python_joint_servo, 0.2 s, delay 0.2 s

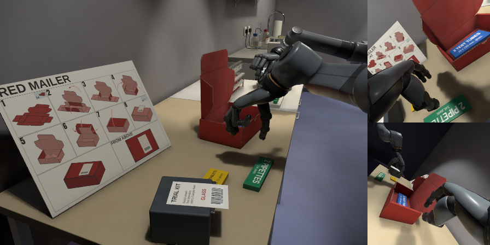R joints 3 61 4 106 119 -56 -58, 545 -278 159, 28 49 -83, 42 71 56, 4, tips 17 32 123, 25 61 125, 6 44 75, -13 40 67. L joints 37 76 -59 138 31 -69 75, 486 161 107, -1 1 -100, -100 10 1, 58, tips 17 -9 124, 27 -84 125, 6 -84 125, -13 -40 67. Torso joints 687. Base. Camera 354 867 404, 39 -85 -36, -91 -41 -1
right.servo_j([0.045, 1.062, 0.068, 1.856, 2.073, -0.975, -1.006])
right.gripper.move(0.004)
right.move_thumb(0.017, 0.032, 0.123)
right.move_index(0.025, 0.061, 0.125)
right.move_middle(0.006, 0.044, 0.075)
right.move_ring(-0.013, 0.040, 0.067)
left.servo_j([0.653, 1.319, -1.036, 2.416, 0.543, -1.197, 1.302])
left.gripper.move(0.058)
left.move_thumb(0.017, -0.009, 0.124)
left.move_index(0.027, -0.084, 0.125)
left.move_middle(0.006, -0.084, 0.125)
left.move_ring(-0.013, -0.040, 0.067)
torso.move(0.687)
base.move(0.000, 0.000, 0.000)

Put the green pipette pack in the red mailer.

right.servo_j([0.042, 1.064, 0.070, 1.861, 2.072, -0.972, -1.005])
right.move_thumb(0.017, 0.032, 0.124)
right.move_index(0.025, 0.062, 0.125)
right.move_middle(0.006, 0.043, 0.075)
left.servo_j([0.581, 1.395, -1.031, 2.482, 0.494, -1.168, 1.333])
left.gripper.move(0.059)
left.move_middle(0.006, -0.085, 0.124)
base.move(0.000, 0.000, -0.001)
